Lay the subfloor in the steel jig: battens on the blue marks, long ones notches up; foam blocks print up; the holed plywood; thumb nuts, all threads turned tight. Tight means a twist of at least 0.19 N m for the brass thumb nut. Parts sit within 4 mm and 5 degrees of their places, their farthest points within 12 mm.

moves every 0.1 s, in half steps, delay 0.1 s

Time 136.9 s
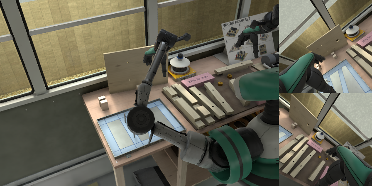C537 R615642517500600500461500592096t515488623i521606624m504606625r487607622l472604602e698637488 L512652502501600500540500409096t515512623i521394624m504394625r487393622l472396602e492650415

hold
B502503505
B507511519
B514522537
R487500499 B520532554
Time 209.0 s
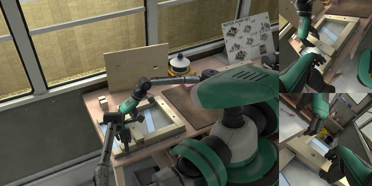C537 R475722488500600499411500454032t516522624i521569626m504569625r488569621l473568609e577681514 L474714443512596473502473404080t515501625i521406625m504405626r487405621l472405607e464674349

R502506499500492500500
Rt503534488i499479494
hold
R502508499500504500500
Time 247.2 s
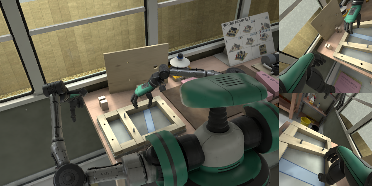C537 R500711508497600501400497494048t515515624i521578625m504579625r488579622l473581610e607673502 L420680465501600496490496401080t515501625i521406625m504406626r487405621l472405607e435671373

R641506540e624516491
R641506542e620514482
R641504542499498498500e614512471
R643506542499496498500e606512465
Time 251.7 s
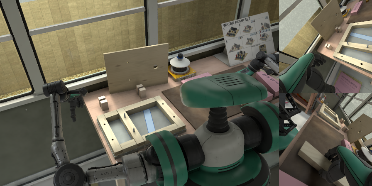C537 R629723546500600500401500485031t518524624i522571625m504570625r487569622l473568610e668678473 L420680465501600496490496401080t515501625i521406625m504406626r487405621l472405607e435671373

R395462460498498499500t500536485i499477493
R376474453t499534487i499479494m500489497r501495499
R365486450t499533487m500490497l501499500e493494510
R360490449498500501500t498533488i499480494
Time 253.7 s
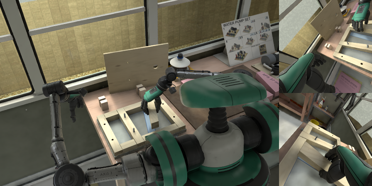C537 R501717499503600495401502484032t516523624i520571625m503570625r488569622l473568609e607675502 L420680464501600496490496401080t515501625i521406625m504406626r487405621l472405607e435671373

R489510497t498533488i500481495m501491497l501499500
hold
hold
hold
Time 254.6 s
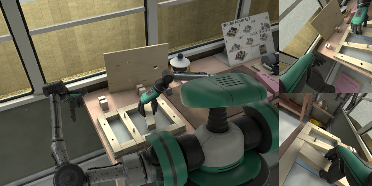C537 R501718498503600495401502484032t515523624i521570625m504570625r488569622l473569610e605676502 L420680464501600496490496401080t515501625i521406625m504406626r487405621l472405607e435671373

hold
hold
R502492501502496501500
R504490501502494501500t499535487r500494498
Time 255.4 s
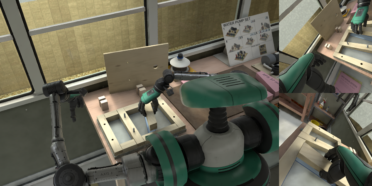C537 R501719499502600496402501481032t515523624i521570625m504570625r488569622l473569610e606677502 L420680464501600496490496401080t515501625i521406625m504406626r487405621l472405607e435671373

R499510504504500501500
R502512499507500502500
R501516498507500502500
R502518499
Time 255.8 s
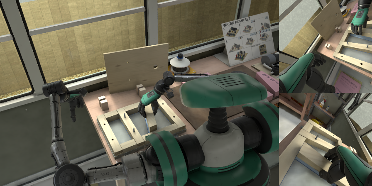C537 R501721499501600500402501481032t515523624i521570625m504570625r488569622l473569610e607678502 L420680464501600496490496401080t515501625i521406625m504406626r487405621l472405607e435671373

R499512498
hold
hold
hold
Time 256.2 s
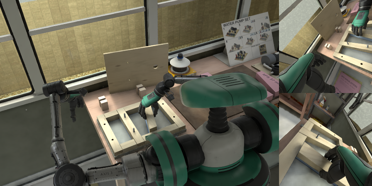C537 R501723499501600500402501481032t515523624i521570625m504570625r488569622l473569610e607679502 L420680464501600496490496401080t515501625i521406625m504406626r487405621l472405607e435671373

hold
R500506500
R500516500
R502524501
R502524499
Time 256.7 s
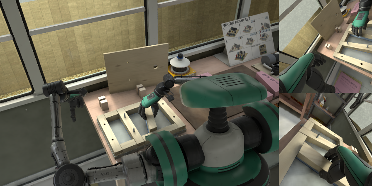C537 R501725499501600500402501481032t515523624i521570625m504570625r488569622l473569610e607680501 L420680464501600496490496401080t515501625i521406625m504406626r487405621l472405607e435671373

R500520500
R500514500t500528491i499486496m500493498r501496499l500499500
Rt500510498i500495499m500498499r500499500e500496500
Rt500499500i500501500m500501500r500501500l500501500
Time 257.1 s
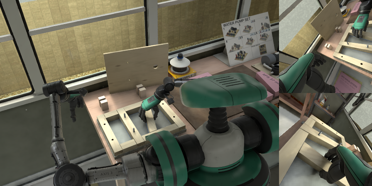C537 R501729499501600500402501481033t515522624i521570625m504570625r488569622l473569610e607681501 L420680464501600496490496401080t515501625i521406625m504406626r487405621l472405607e435671373

Rt500499500m500501500r500501500l500502500
Rt499499500i500502500m500502500r500502500l500503500
Rt499499500i500502500m500503500r500503500l500503500
R500500500t499494499i500506500m500506500r500506500l500507500
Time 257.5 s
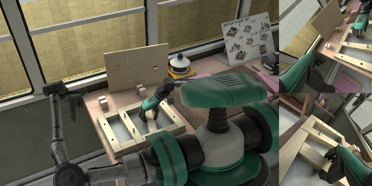C537 R502729499501600500402501481038t515520625i521573625m504573625r488572622l473572610e607681501 L420680464501600496490496401080t515501625i521406625m504406626r487405621l472405607e435671373

Rm500504500l500507500
Rt500497500i500502500
Rt501501500
R500496500
R501474498
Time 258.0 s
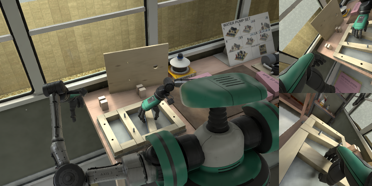C537 R501729499501600500402501481045t515516624i521576625m504576625r488577622l473578610e607681501 L420680464501600496490496401080t515501625i521406625m504406626r487405621l472405607e435671373

R502450499
R509450508500504500500
R521466521500510500500t500497500i500503500m500503500r500503500l500504500
R544480545500522500500t500492500i500509500m500509500r500509500l500509500
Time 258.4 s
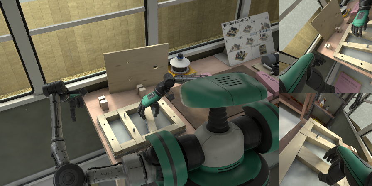C537 R502721500501600500402501483045t515517624i521576625m504577625r488577622l473578610e609677502 L420680464501600496490496401080t515501625i521406625m504406626r487405621l472405607e435671373

R567484572500534500500t500486500i500514500m500514500r500514500l500510499e566484498
R587488593500544500500t500483500i500516500m500516500r500516500l500511498e583484493
R597492603500550500500t500488500e586488488
R602496608500554500500l500506498e582492482
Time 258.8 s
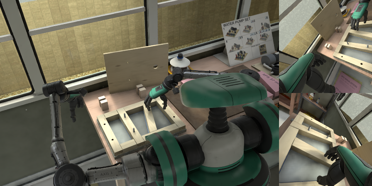C537 R519718518500600500401500512079t515500624i521594626m504594625r488594622l473593608e624675500 L420680464501600496490496401080t515501625i521406625m504406626r487405621l472405607e435672373

R603498610500554500500l500504498e575494478
R604496609500554500500r500501500e563494480
R604496609500554500500e553496481
R603498610500554500500e541498484
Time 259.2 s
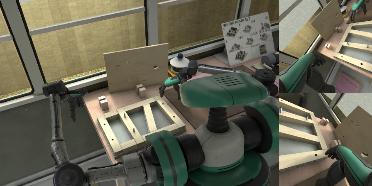C537 R537718537500600500410500544083t515498624i521595625m504596625r488596622l473596606e638674496 L420680464501600496490496401080t515501625i521406625m504406626r487405621l472405607e435672373

R603494612500554500500l500499501e533494484
R604498609499554498500e522496489
R602496608502552499500l500500501e513496494
R597500605502550499500e504498499
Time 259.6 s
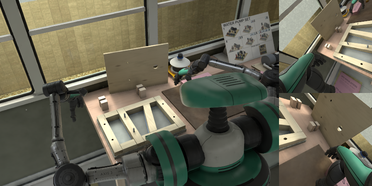C537 R560717562500600499436501577083t515498624i521595625m504596625r488596622l473596607e643673494 L420680464501600496490496401080t515501625i521406625m504406626r487405621l472405607e435671373

R590500597502548499500e500496500
R572500577500538500500
R551500554502526499500
R525498528502514499500
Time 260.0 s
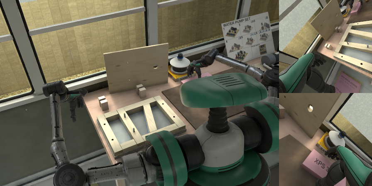C537 R575718578499600499459500591083t515498624i521595625m504596625r488596622l473595607e643673494 L420680465501600496490496401080t515501625i521406625m504406626r487405621l472405607e435671373

hold
hold
hold
hold
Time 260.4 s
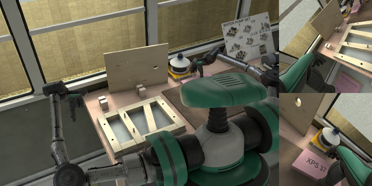C537 R576718580500600500461500592083t515498624i521595625m504596625r488596622l473595607e642673494 L420680464501600496490496401080t515501625i521406625m504406626r487405621l472405607e435671373

R500500500
R498500499
hold
hold
hold
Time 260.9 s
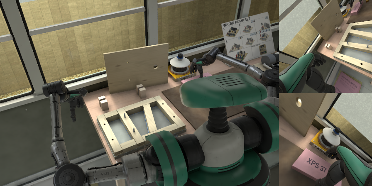C537 R576718579500600500461500592083t515498624i521595625m504596625r488596622l473595607e642673494 L420680464501600496490496401080t515501625i521406625m504406626r487405621l472405607e435671373

R502508499
R502518499
R502528499
R502532499
R502530499
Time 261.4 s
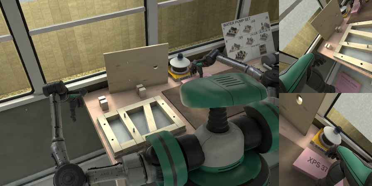C537 R576722579500600500461500592083t515498624i521595625m504596625r488596622l473595607e643675494 L420680464501600496490496401080t515501625i521406625m504406626r487405621l472405607e435671373

R500522500t500504500i500497500m500497500r500498500l500497501
R499512498t500507500i500495500m500495500r500496500l500495502
Rm500495500r500496500l500495502
Rt500506500i500495500m500495500r500496500l499495501
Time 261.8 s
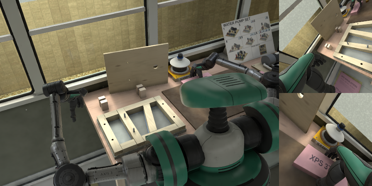C537 R576726579500600500461500592074t515502624i521592625m504592625r488594622l473590609e643676494 L420680464501600496490496401080t515501625i521406625m504406626r487405621l472405607e435671373

R500498500t500506500i500495500m500495500r500496500
Rt500501500i500495500m500499500r500496500l500497500
Rt500508500i500497500m500499500r500494500l500501499
Rt500517500i500494501m500497500
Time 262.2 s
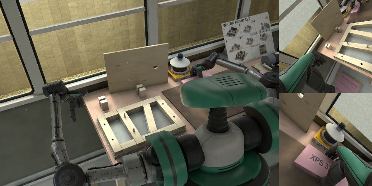C537 R576726579500600500461500592071t515503624i521588625m504590625r488589622l473585610e643676494 L420680464501600496490496401080t515501625i521406625m504406626r487405621l472405607e435671373

R500496500t501525499i499491501m500495500r500498500
R498484499i499490500
R494470495500498500500i500488499m500493499l500499500
R480456483500492500500t500521498
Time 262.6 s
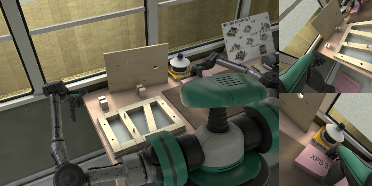C537 R576724579500600500461500592068t516507625i521589626m504590626r487590622l472587609e643675494 L420680465501600496490496401080t515501625i521406625m504406626r487405621l472405607e435671373

R463450467500486500500t499521498i500488500
R436456444501474502500e498482501
R415468423501466502500e496486501
R399482409501458502500e491492505
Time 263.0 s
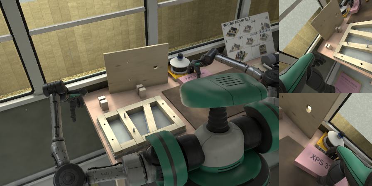C537 R567715571499600500450499586068t515506624i521589625m504590625r487590622l473586609e642672494 L420680465501600496490496401080t515501625i521406625m504406626r487405621l472405607e435671373

R391486403501456502500e480498510
R388490401501456502500e474498512
R388486401501456502500e463498515
R388488401499454502500e455498517
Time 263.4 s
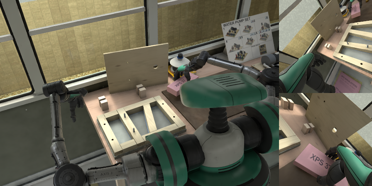C537 R542712550498600501424498565068t515506624i521589625m504590625r487590622l473586609e637671496 L420680465501600496490496401080t515501625i521406625m504406626r487405621l472405607e435671373

R388488401499454504500e443500521
R389488403499456504500e439500518
R388488401499456504500e430500518
R388486401499456502500e421498515
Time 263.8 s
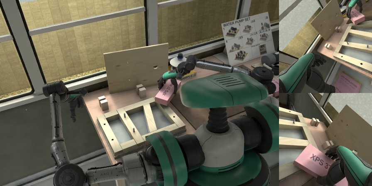C537 R520709530495600499408496538068t515506624i521589625m504590625r487590622l473586609e625671500 L420680465501600496490496401080t515501625i521406625m504406626r487405621l472405607e435671373

R388490401499456502500e412502513
R387484404499456504500e406500506
R388490401499454504500e398504500
R388486401499454504500e391504492
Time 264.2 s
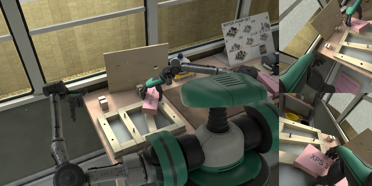C537 R500708512495600497401495511068t515506624i521589625m504590625r487590622l473586609e606671501 L420680464501600496490496401080t515501625i521406625m504406626r487405621l472405607e435671373

R390488401499456502500e387504483
R391490403499458502500e384506473
R394492406499458502500e383506461
R405500417499462504500e396498457
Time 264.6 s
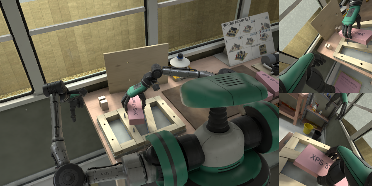C537 R478705493495600494402494481068t515506624i521589625m504590625r487590622l473586609e582672496 L420680464501600496490496401080t515501625i521406625m504406626r487405621l472405607e435671373

R424512432501470502500e419486457
R450526458501482502500t498521498m501493500e447488469
R473534479501490502500e474500483
R492534494
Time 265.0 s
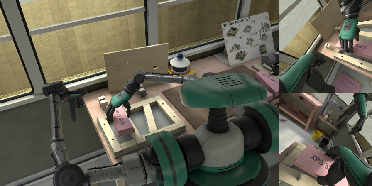C537 R464708480495600493408493462068t515506624i521589625m504590625r487590622l473586609e570670489 L420680464501600496490496401080t515501625i521406625m504406626r487405621l472405607e435671373

R499528498
hold
R500506500
hold
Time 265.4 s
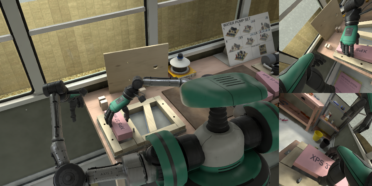C537 R463713480495600493408492461068t514506624i521589625m504590625r487590622l473586609e570672489 L420680465501600496490496401080t515501625i521406625m504406626r487405621l472405607e435671373

Rt501522498
hold
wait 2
R502498501
hold
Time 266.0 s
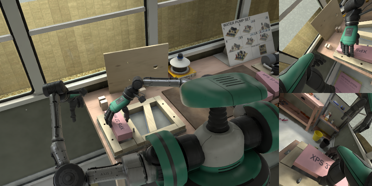C537 R463713480495600493408492461068t514506624i521589625m504590625r487590622l473586609e570672489 L420680464501600496490496401080t515501625i521406625m504406626r487405621l472405607e435671373

hold
hold
R501504498
R501510498498498501500
R504512501
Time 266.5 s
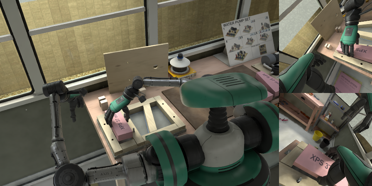C537 R464714480494600492408492461068t514506624i521589625m504590625r487590622l473586609e570673489 L420680464501600496490496401080t515501625i521406625m504406626r487405621l472405607e435671373

R504508507
R505504509501500498500t502522498m500493499
R502504508501500496500
R498506501504500493500
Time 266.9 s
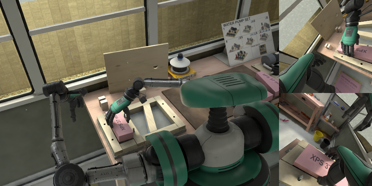C537 R464716481495600492408493461068t515507624i521589625m504590625r488590622l473586609e570674489 L420680465501600496490496401080t515501625i521406625m504406626r487405621l472405607e435671373

R496510499505500490500
R497512497507500490500
R497512497507500494500
R499514496506502498500
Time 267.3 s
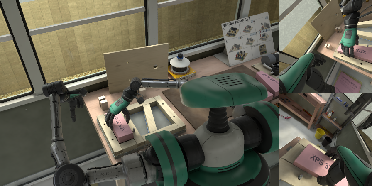C537 R464718481502600496408500460068t515507624i521589625m504590625r488590622l473586609e567673487 L420680464501600496490496401080t515501625i521406625m504406626r487405621l472405607e435671373

R501512496504502501500
R501508496
R501502498502500501500
hold
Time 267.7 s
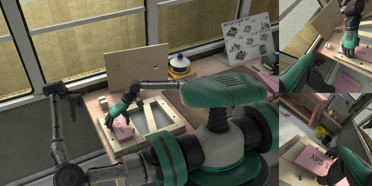C537 R464720480501600498408501461068t515507624i521589625m504590625r488590622l473586609e567673487 L420680465501600496490496401080t515501625i521406625m504406626r487405621l472405607e435671373

hold
R500504500
R500508500
R500512500
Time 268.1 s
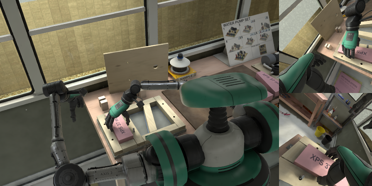C537 R464721480501600499408500461068t515507624i521589625m504590625r488590622l473586609e567674488 L420680464501600496490496401080t515501625i521406625m504406626r487405621l472405607e435671373

R500510500498498501500t501516499i500491500m500495500r500497500
Rt500505500i500497500m500498500r500499500
Rt500499500i500501500m500501500r500501500
Rm500502500r500502500l500502500
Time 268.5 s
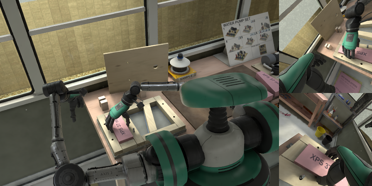C537 R464722480501600498408500460071t515504624i521590625m504591625r487591622l472586609e567675487 L420680464501600496490496401080t515501625i521406625m504406626r487405621l472405607e435671373

Rt500499500i500502500m500503500r500503500l500503500
Rt500498500i500503500m500503500r500503500l500503500
Rt500496500i500505500m500505500r500504500l500504500
Ri500503500m500505500r500501500
Rt500498500i500501500m500504500l500501500
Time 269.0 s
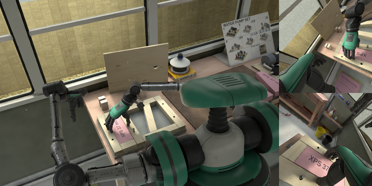C537 R464722480501600498408500460077t515502624i521594625m504594625r487595622l472591608e567675487 L420680464501600496490496401080t515501625i521406625m504406626r487405621l472405607e435671373

Ri500499500m500503500
R499498498
R499486498
R502474501t500503500i500497500m500497500r500498500l500498501
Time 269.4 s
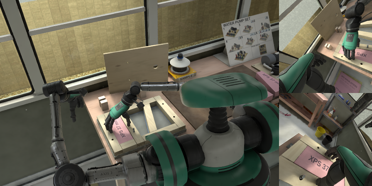C537 R463721480501600498408500460080t515501624i521594625m504598625r487594622l472591609e567674487 L420680464501600496490496401080t515501625i521406625m504406626r487405621l472405607e435671373

R517474508500502500500t500509500i500492500m500491500r500492500l500492501e516478512
R534484515502506499500t500512500i500488500m500488500r500488500l500494501
R561490530502512499500t500512500i500488500m500488500r500488500l500496500
R583490543500516500500t500504500i500495500m500489500r500495500l500497499
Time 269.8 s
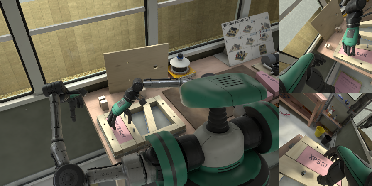C537 R472717484501600499406500465055t515513624i521581625m504585625r487582622l473584610e574671492 L420680464501600496490496401080t515501625i521406625m504406626r487405621l472405607e435671373

R603492553500518500500t500503500i500496500m500495500r500496500
R608496556500518500500t500502500m500496500e615488538
R605502555500518500500t500504500i500497500m501500500e612488528
R597508547500518500500t500501500i500499500m500498500
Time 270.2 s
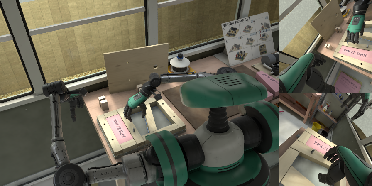C537 R490717494500600500403500476049t515515624i521579625m504580625r487579622l473581609e596668500 L420680465501600496490496401080t515501625i521406625m504406626r487405621l472405607e435671373

R573512535500514500500t500505500i500497500
R549508525501508498500t500499500i500501500
R525504514i500501500
hold
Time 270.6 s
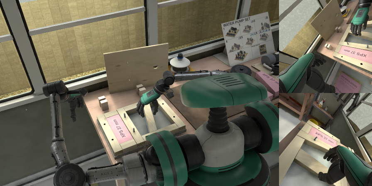C537 R502719500500600500402500482047t515516624i521578625m504579625r487579622l473581609e608669501 L420680464501600496490496401080t515501625i521406625m504406626r487405621l472405607e435671373

R500500500500500500500
hold
hold
hold
R500504500
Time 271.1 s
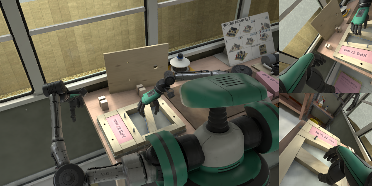C537 R502719500500600500402500482048t515515624i521579625m504579625r487579622l473581609e608669501 L420680464501600496490496401080t515501625i521406625m504406626r487405621l472405607e435671373

R499512498
R499522498
R499528498
R500532500
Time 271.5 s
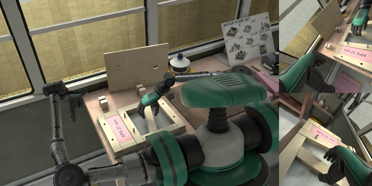C537 R501723499500600500402500482048t515515624i521579625m504579625r487579622l473581609e608671502 L420680464501600496490496401080t515501625i521406625m504406626r487405621l472405607e435671373

R500532500
R500526500
R499518498e500500500
hold
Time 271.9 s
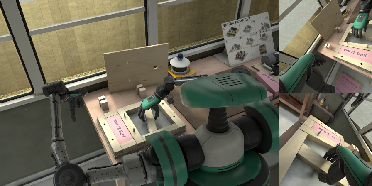C537 R501729499500600500402500482048t515515624i521579625m504579625r487579622l473581609e608673502 L420680464501600496490496401080t515501625i521406625m504406626r487405621l472405607e435671373

R502502499
hold
Rt500506500i500494500m500495500r500494500l500493500
Rt500511500i500489500m500489500r500489500l500488500
